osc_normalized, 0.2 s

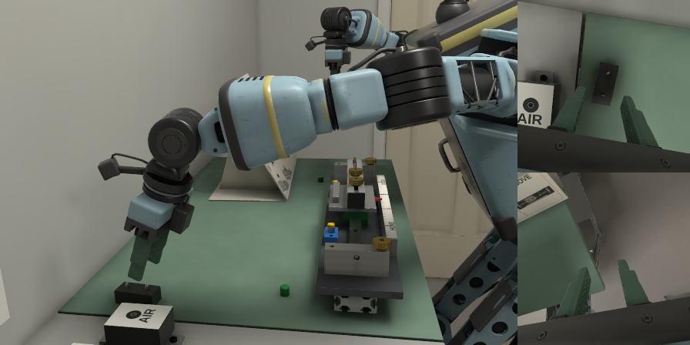R 370 -380 1067, 0 0 -100, -13 -99 0, 36. L 623 559 928, 34 -3 -94, -10 -99 0, 46. Base. Camera 326 1205 1268, 17 -94 -28, -98 -17 -3

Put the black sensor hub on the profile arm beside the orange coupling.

[0.000, 0.000, 0.000, 0.000, 0.000, 0.000, 0.34, 0.038, -0.005, -0.081, 0.000, 0.000, 0.000, 0.17, 0.000, 0.000, 0.000]
